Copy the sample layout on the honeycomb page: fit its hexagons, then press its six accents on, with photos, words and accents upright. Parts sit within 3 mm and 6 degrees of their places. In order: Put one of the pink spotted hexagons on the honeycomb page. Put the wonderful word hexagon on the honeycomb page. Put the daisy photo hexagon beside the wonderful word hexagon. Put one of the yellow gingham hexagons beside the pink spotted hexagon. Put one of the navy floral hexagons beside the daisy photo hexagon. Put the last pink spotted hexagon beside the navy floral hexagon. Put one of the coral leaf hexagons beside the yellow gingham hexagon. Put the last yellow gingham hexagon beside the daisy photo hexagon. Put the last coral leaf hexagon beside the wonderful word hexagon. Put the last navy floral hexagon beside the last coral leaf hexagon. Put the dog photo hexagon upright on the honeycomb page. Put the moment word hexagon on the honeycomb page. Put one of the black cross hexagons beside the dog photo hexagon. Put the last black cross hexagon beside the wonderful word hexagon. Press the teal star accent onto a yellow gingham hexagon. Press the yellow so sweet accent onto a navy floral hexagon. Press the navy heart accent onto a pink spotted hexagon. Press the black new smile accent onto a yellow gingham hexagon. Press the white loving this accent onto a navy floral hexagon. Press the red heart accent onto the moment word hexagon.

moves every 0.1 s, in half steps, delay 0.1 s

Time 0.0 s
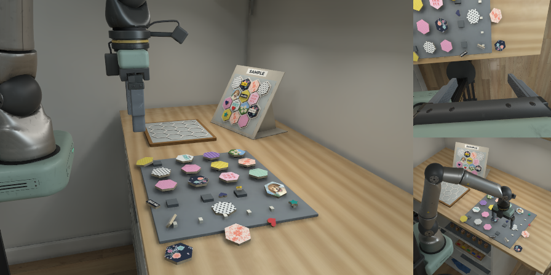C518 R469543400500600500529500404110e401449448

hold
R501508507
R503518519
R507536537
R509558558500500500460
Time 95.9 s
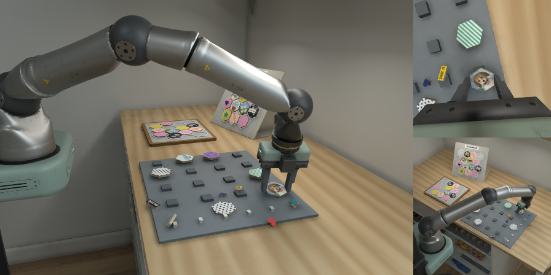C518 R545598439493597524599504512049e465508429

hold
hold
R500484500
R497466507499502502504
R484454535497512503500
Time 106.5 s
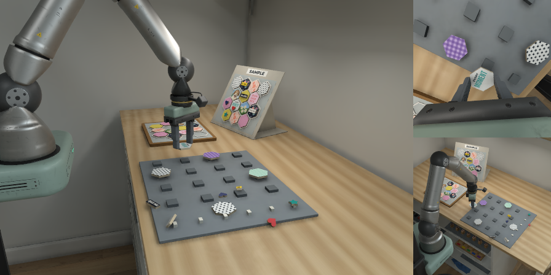C518 R482588502500600500436500423049e423461488

R469496619500502500500
R471500620500502500500
R472500618500502500500
R470500617500502500500
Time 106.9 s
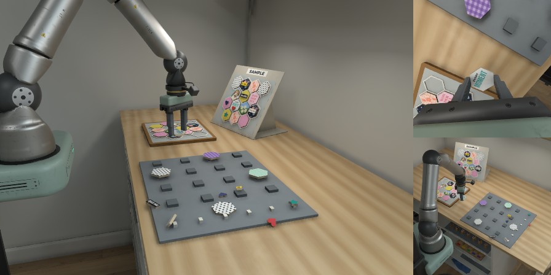C518 R476587525500600500435500424049e420463497

R469500619502502501500
R471502620502502501500
R472504618500502500500
R472510614500502500500
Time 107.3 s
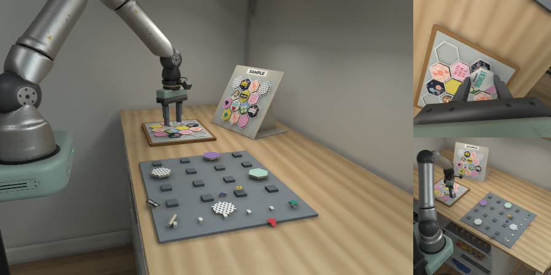C518 R469587551500600500434500425049e416468509

R475522595503502499500
R482532572503502499500
R490534541500502500500
R498530516500502500500
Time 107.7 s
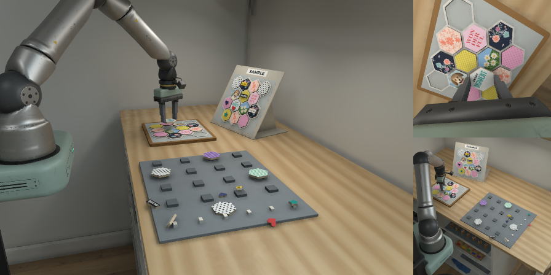C518 R464592573500600500432500426049e415477521

R501516503
hold
hold
hold
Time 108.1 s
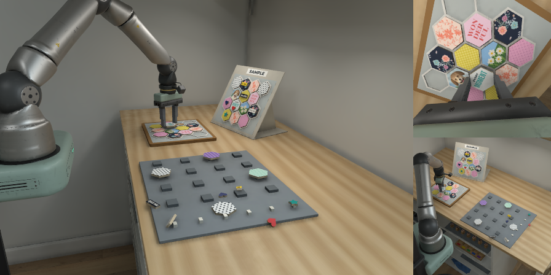C518 R463596575500600500432500427049e415480524

R498504499
R499508497
R501510498
R500508500
R500506500
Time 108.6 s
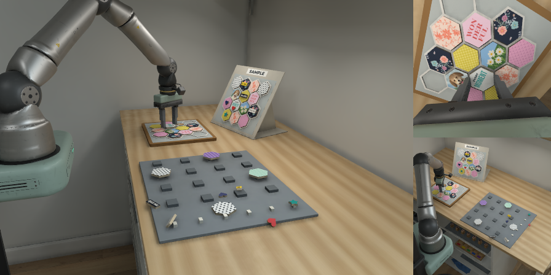C518 R463597575500600500432500427049e416480524

R500504500
hold
hold
R500500500500500500510
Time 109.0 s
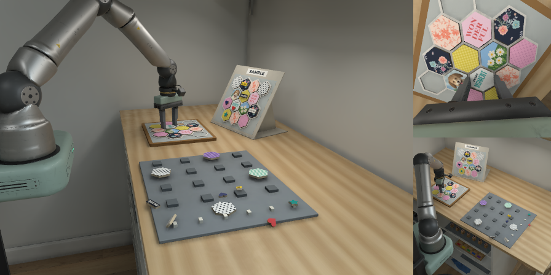C518 R463598575500600500432500427049e416481524

R500500500500500500507
hold
hold
hold
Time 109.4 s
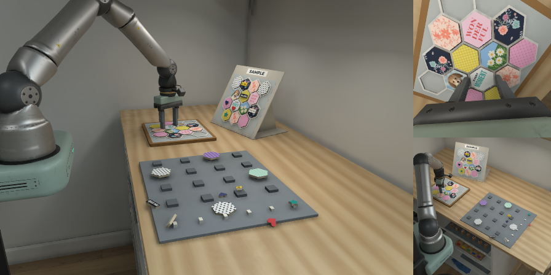C518 R463598575500600500432500427056e416481524

hold
R500484500
R501466492500498500500
R502454462500482500500
R504454431500464500506
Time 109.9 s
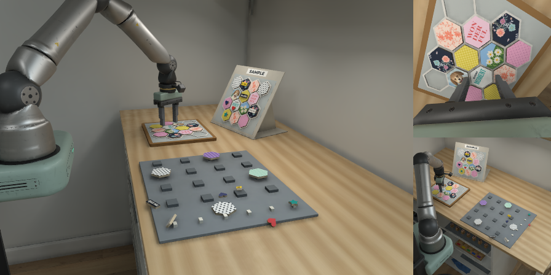C518 R463593573500600500434500425056e415479523

R506468405500448500500
R505484390500438500500
R506494384500436500500
R507498382499436502500
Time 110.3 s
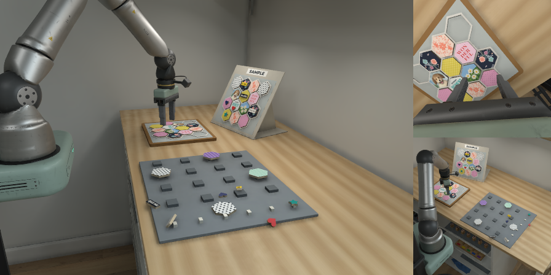C518 R465587551501600501470501405062e416467508

R507500382497434501500
R507500382498434499500
R506500384500436500500
R508500385499436502500
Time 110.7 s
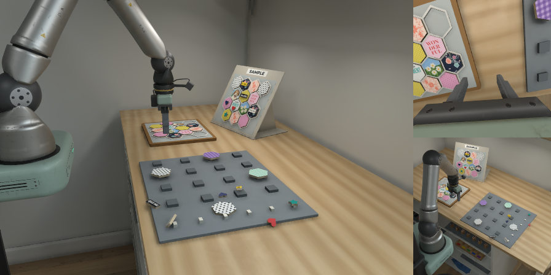C518 R466587524500600500520500402062e419460491

R508500385497436501500
R506500384498434499500
R507500382500434500500
R507500382500434500500
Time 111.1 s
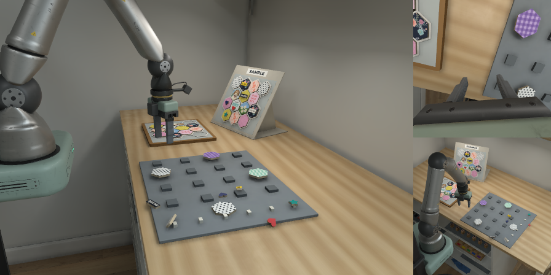C518 R468587498500600500565500424062e420456476

R506502384500436500500
R506506388498436499500
R506510403498434499500
R504516426499436502500
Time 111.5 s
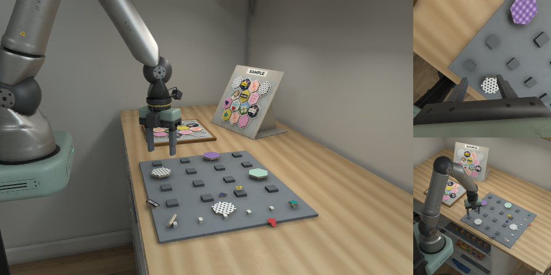C518 R470588473500600500594500465062e419454462

R502520451500452500500
R503522477498472499500
R500514494498486499500
hold
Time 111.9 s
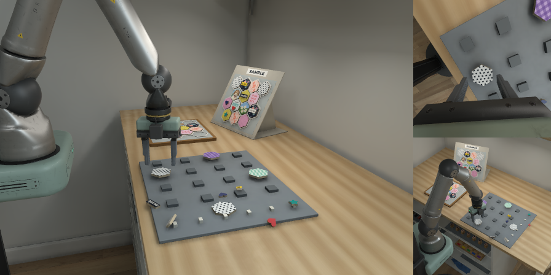C518 R470592464500600500600500497062e424456455

hold
hold
R500510500
R500520500
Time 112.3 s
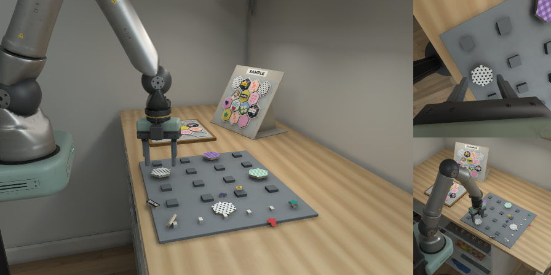C518 R470593464500600500600500497062e424456455

R500522500
R500518500
R500512500
R500506500
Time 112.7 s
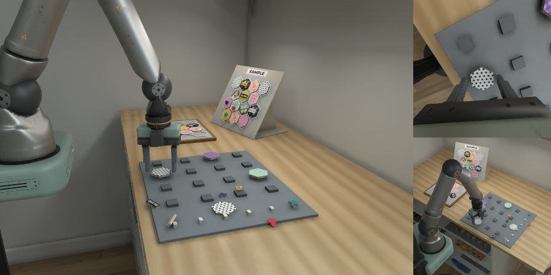C518 R470597464500600500600500497062e428458455

hold
R500502500
R500502500500500500489
R500500500
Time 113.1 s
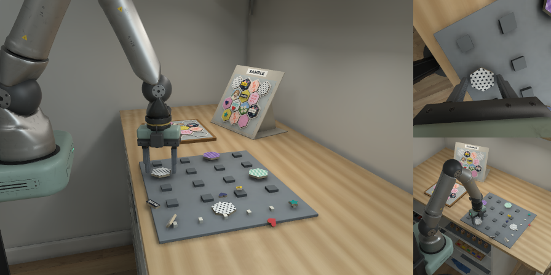C518 R470598464500600500600500497062e428459455

hold
hold
R500500500500500500491
hold
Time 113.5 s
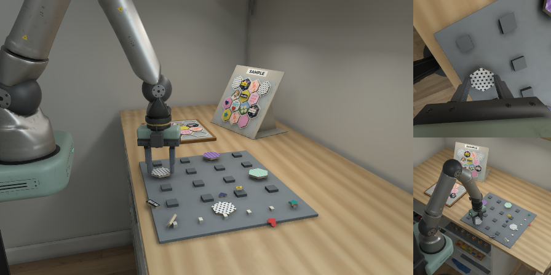C518 R470598464500600500600500497050e428459455

hold
hold
R501482503
R502464512500500500504
R504456543500502500500
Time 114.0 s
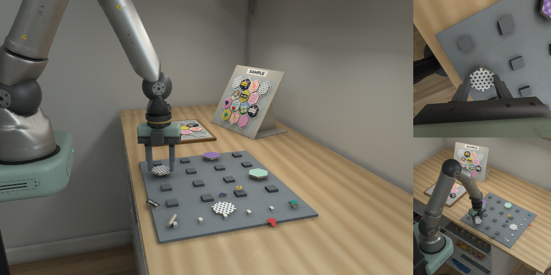C518 R470595464500600500600500496049e427458455

R509458579
R511470608500504500500
R511486618500506500500
R513496624
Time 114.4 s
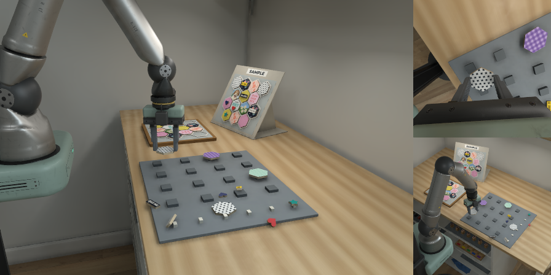C518 R472587487500600500600500493049e422456465

R513500624502504501500
R513500624502506501500
R513500624500506500500
R511502623500504500500
